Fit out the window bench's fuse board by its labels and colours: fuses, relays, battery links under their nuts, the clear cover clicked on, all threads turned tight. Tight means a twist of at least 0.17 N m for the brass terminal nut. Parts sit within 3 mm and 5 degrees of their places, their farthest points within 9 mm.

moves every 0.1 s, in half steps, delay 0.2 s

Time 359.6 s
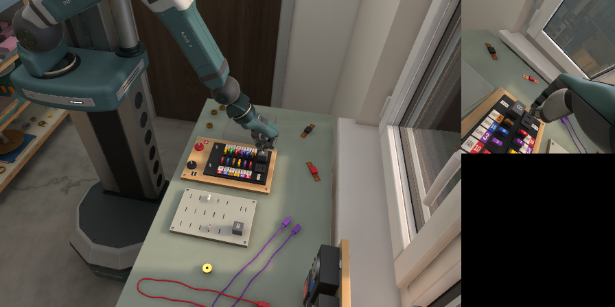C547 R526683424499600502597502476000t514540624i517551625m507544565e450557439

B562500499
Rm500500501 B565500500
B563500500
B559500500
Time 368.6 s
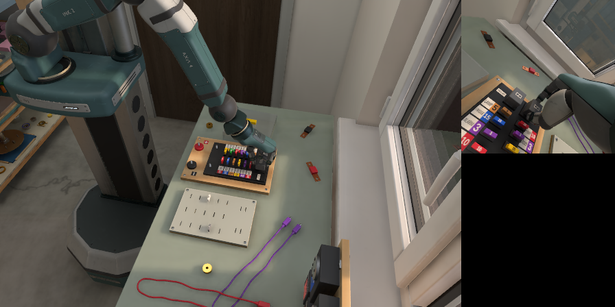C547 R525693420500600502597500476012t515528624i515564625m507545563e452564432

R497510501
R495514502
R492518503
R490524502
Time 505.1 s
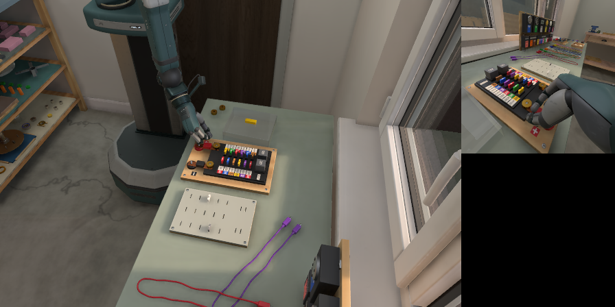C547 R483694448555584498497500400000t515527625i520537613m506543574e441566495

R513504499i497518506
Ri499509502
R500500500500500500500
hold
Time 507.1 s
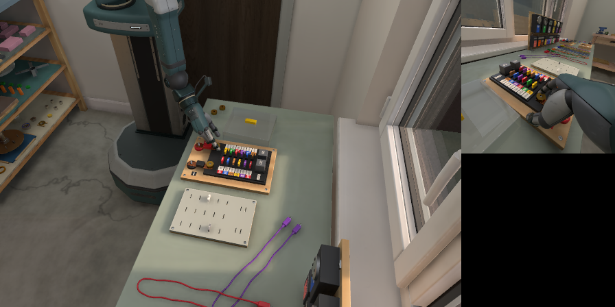C547 R490699454556583500503498400029t515527625i516599625m506543574e446571496

Ri502444493
Ri503439489
R478510521i504436487
hold
hold
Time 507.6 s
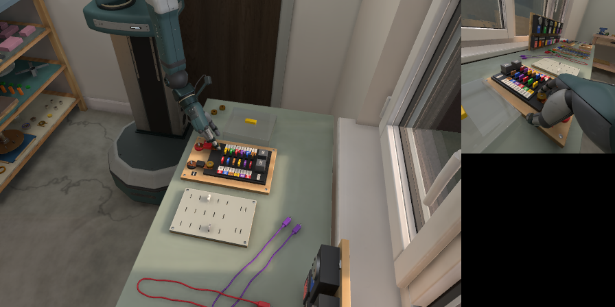C547 R490698454556583500504498400029t515527625i517598625m506543574e446570496

hold
hold
R469510517505504502500
R462508512505506502500
R460508517
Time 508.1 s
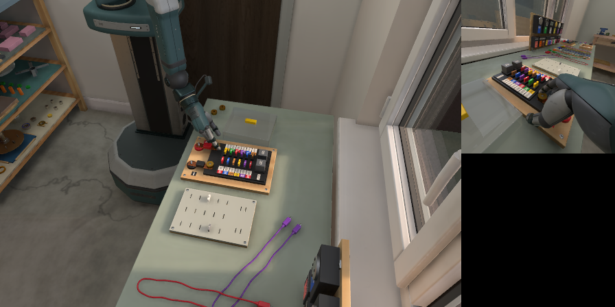C547 R490698454556583500504498400029t515527625i515599624m506543574e447570496

R457508523i505438487
R458508525
R457508523
hold
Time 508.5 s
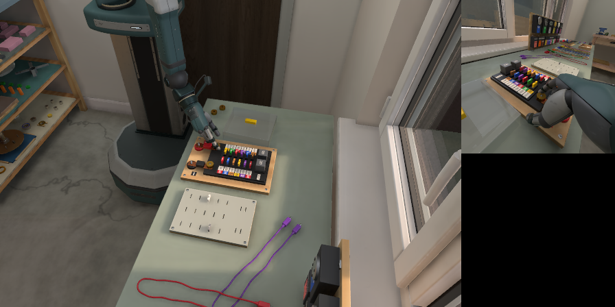C547 R490699454556583500504498400029t515527625i517598624m506543574e446570496

Ri505435488
hold
R457508518
hold
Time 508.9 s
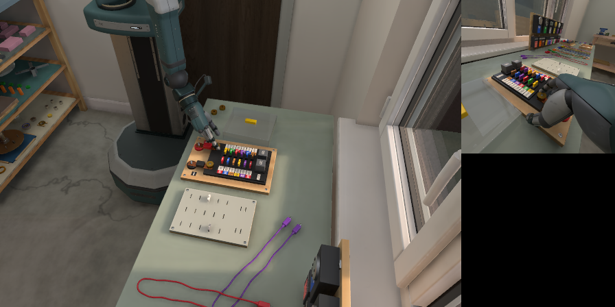C547 R490698455555583500504498400030t515527625i515600623m506543574e446570496

hold
R445510520505508502500
R440508522
R438508521505510502500
R436508516
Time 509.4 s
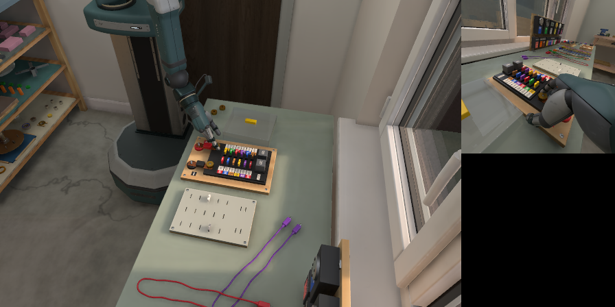C547 R490698455555583500505497400031t515527625i512602622m506543574e447570496

R455502498503510499500
R467512490506510501500
R468512488508510501500
R469508491
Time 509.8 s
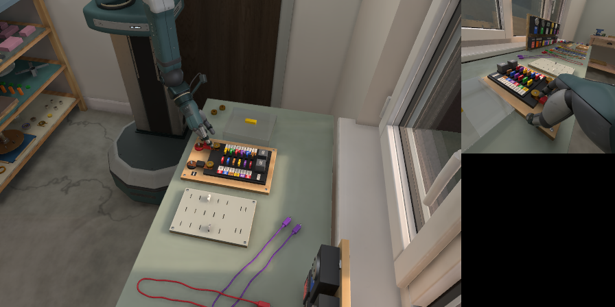C547 R485698455555583498502496400024t515527625i512588625m506543574e445569495

R474490489507508503500
R476472485
R477460483505508502500
R487450475i496511506
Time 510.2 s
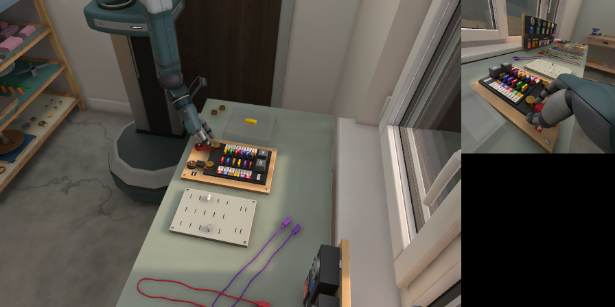C547 R484696449555583497498497400011t515527625i515564625m506543574e442569494

R493466482502504501500i495526512
R493478490i495526511
R493488495i498516504
R496496498
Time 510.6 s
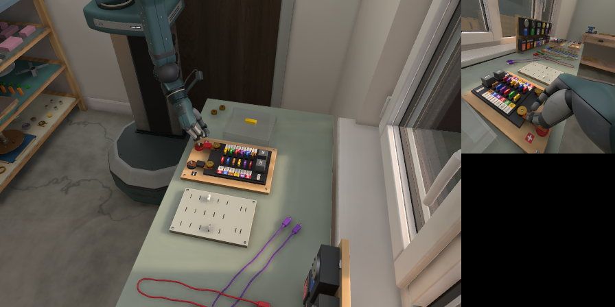C547 R481688446554584497495500400005t515527625i517550621m506543574e438561496

hold
hold
R499500513500498500500t500495500i500505501
R498498530499496502500
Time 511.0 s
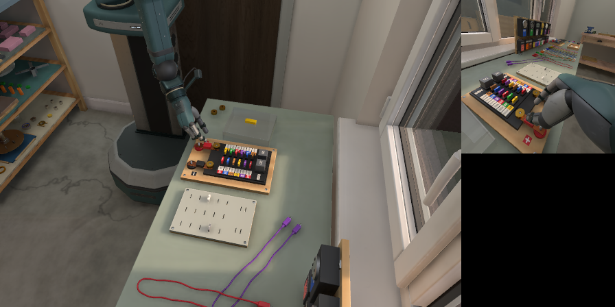C547 R480687445554584497494500400012t515527625i515566625m506543574e437560496

R496496555500492504500t500496500i500504500
R495496576499486506500
R493498591499484508500
R493498600500482509500
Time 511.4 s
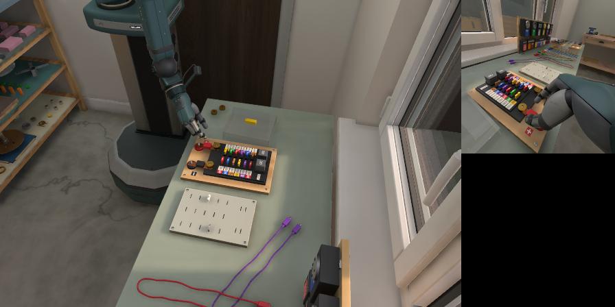C547 R479686452553585498497500400019t515523624i516570626m506543574e438558498

R494498604500480509500
R494496602499478508500
R495496596499478508500
R497496586501480507500
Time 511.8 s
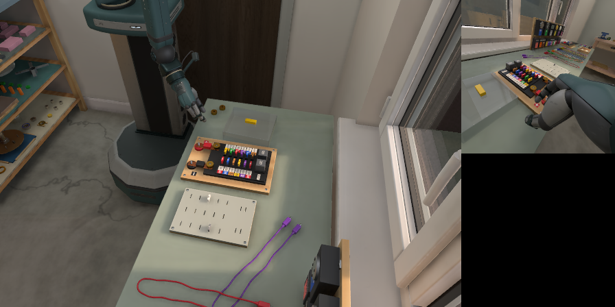C547 R477686472548588505511499401019t515523624i516571625m506543574e442554504

R500498565500484504500
R500500544501490503500
R501500522
R501500507500498500500
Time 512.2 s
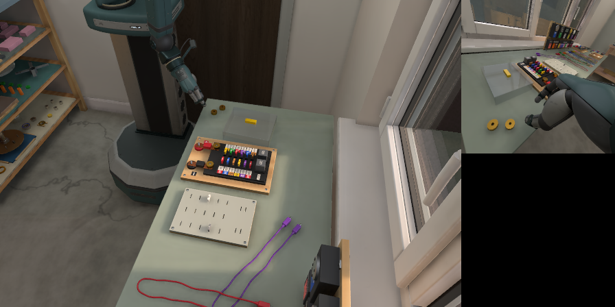C547 R476685490542590510525499403019t515522624i516571625m506543574e446551509

hold
hold
R507510503500498500500
R516524507500496500500
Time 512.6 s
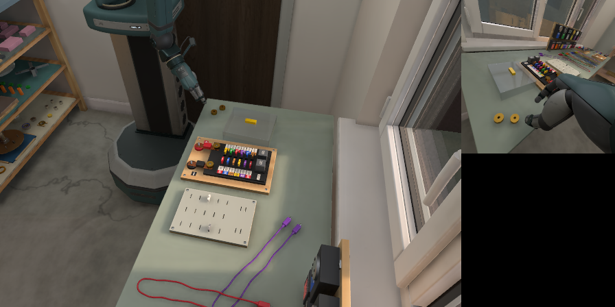C547 R476685493541590511527499404019t515522624i516571625m506543574e447551510

R530546511502492501500
R542564514500490500500
R536568513500490500500
R522560510500494500500
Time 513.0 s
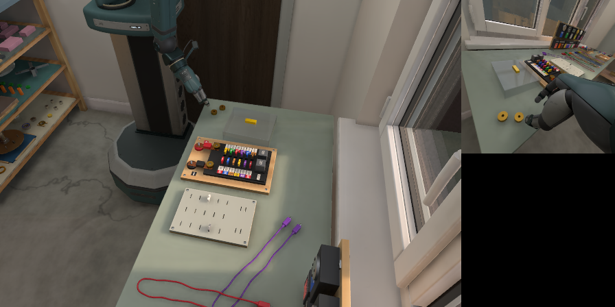C547 R479690494541590513530500405019t515522624i516571625m506543574e451556510

R509544504
R504528502
R500512500
hold
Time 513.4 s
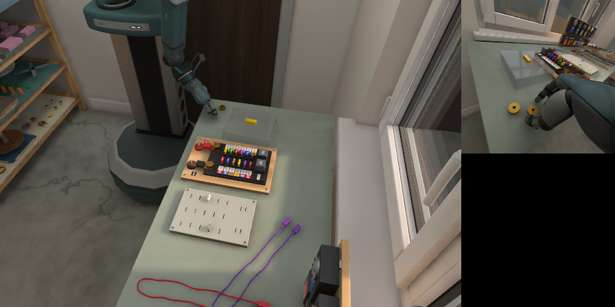C547 R485703496540590515535500406019t515522624i516571625m506543574e458569508

R498502499
hold
Rt499506500i499496500
hold
R500502500i500496500
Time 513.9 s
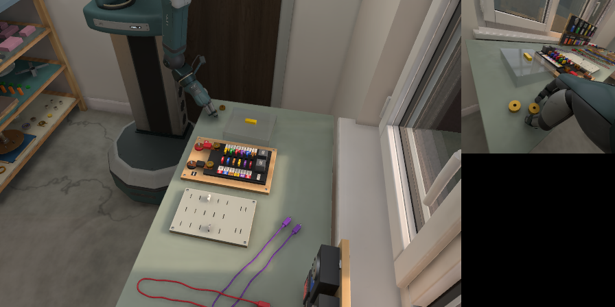C547 R485705496540590515535500406019t516523624i516571625m506543574e459571508

Rt499506500i500495500
Rt499506500i500495500
Ri500495500
Rt499507499i500495500
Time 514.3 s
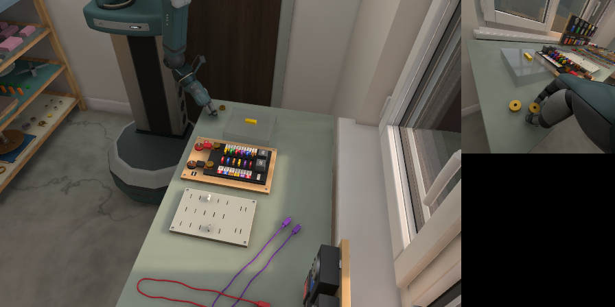C547 R485705497540590515535500406012t516527625i515566625m506543574e459571508

R499500497t499503499i500499500
R499492497t500507498i501496499
R499480497t500510497i501491497m500500497
R498454499t500507498i501493498
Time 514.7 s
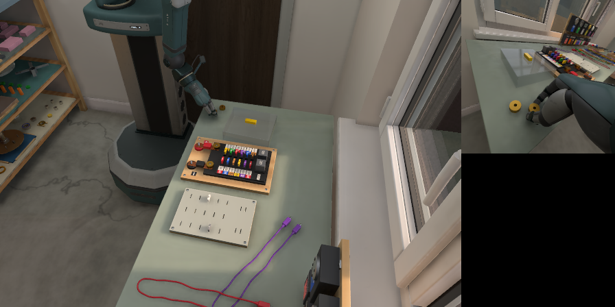C547 R485704496540590515535500406009t516529625i515564626m506543574e459571508

R497432492t500505499i501495499m500500497
R490436463500508500500m500500497
R485454430500516500500m500500497
R479476408500520500500m500500497
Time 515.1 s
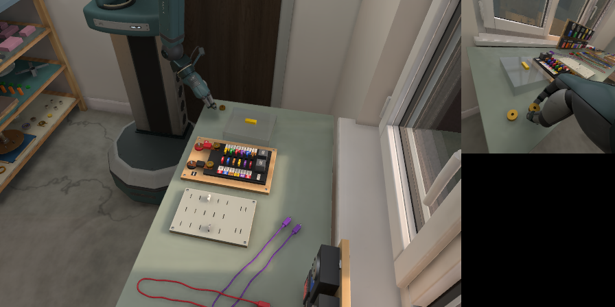C547 R484694495540591514534500406008t516530625i515563626m507543571e455562510

R475492397500522500500
R474498395500522500500i500494498
R472500394500520500500t501507498i501493497m500501498
R472500394500520500500t501508498i501492498
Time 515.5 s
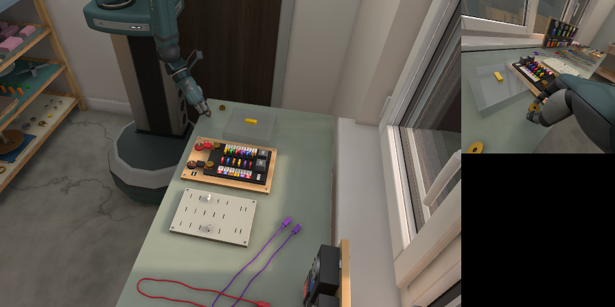C547 R480690475542590508519500402008t516530625i516563626m507543568e445556505

R472500394500518500500t501509498i501492498m500500497
R471498391500518500500t500510497i501491497m500500497
R470498393498516499500t501511497i502490497m500501498
R472500398497514501500m500501498
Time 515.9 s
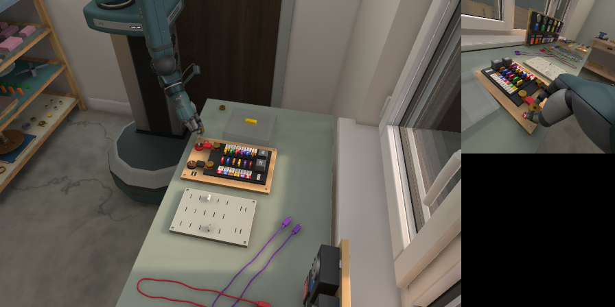C547 R475690452543590503505501400008t516531625i515563625m507544565e438557498

R475500408499512502500
R479500429500510500500
R485498454
R493498477498502499500t500509498i500491498
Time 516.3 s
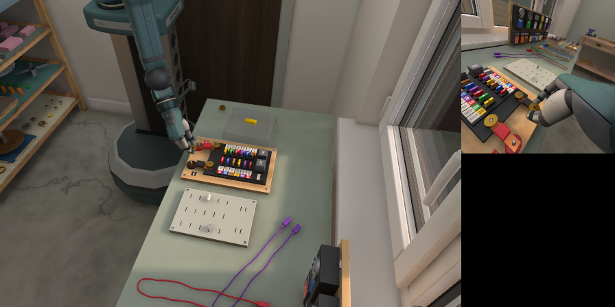C547 R470690432542591498495501400008t516531624i516563625m507545563e432561492

Rt500505499i500494499
R496500498t500504499i500495499m500500502
R498500499500500500500m500499503
R500502500
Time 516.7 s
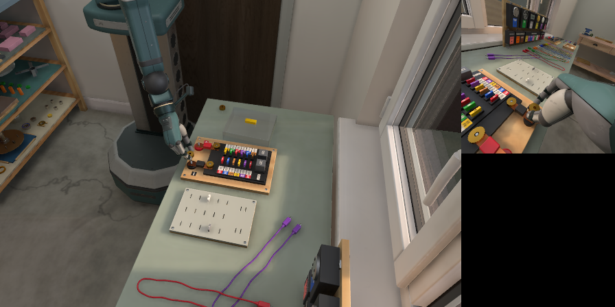C547 R469690428542591497493500400008t516530625i515563626m507545563e430563490

R500510500m500500502
R500520500
R500522500
R500520500
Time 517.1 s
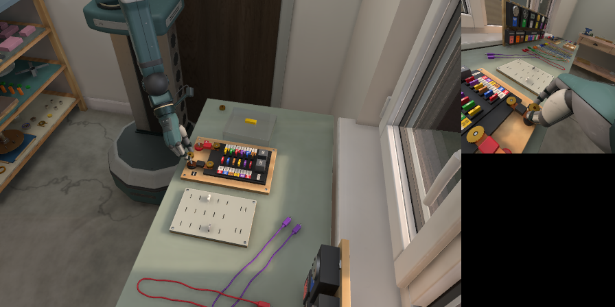C547 R469691427542591497493500400008t516530625i515563626m507544565e430564490

hold
hold
hold
hold
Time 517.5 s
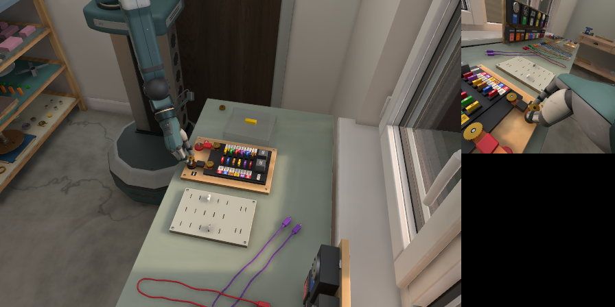C547 R469694427542591497493500400008t516530625i515563626m507544566e431567488

R500504500
R500506500
R500508500
R499508502
R499510502
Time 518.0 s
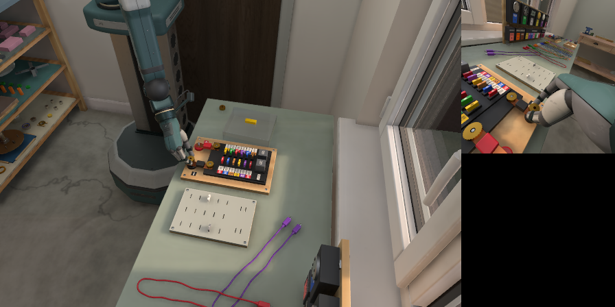C547 R469695427542591497493500400008t516530625i515563626m507544566e431567488

R500508500
R500504500
hold
hold
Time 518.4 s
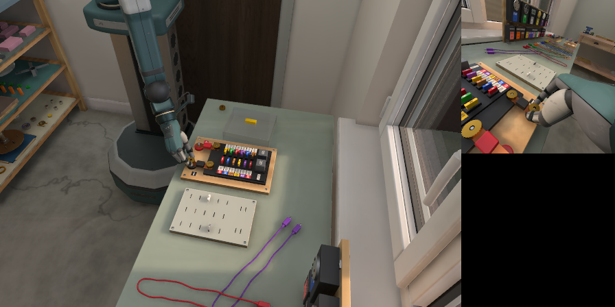C547 R469697428542591497493500400009t516530625i515563626m507544566e432569488

R500502500t500503499i500498499
Rt499500500i500500501
Rt500498500i500502500
Rt500496500i500503500
Rt500497500
Ri500502500
Rt500501500m500499503
Rt500501500m500499505
Rm499501504
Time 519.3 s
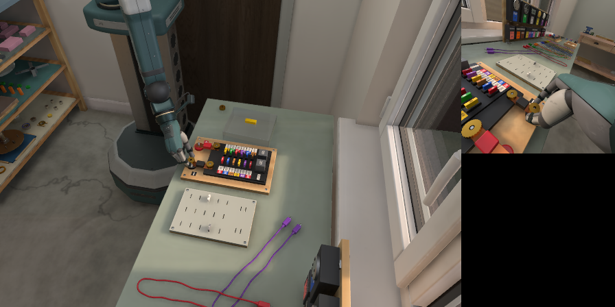C547 R469697428542591497493500400014t516526625i515566626m507544566e432569487

Rm499501504
R500500500501498503500t499500500m500500502
R498498499501494507500m500500502
R498498499500490511500m500500502
